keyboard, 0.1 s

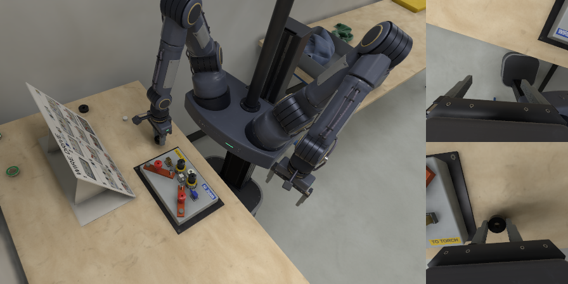R -84 911 744, 0 100 0, -59 0 81, 39. L 353 796 479, 0 100 0, -76 0 65, 110. Base. Camera 1791, 11 77 63, 99 -15 0

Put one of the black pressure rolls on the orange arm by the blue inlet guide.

R> d2 r21 s6 x12
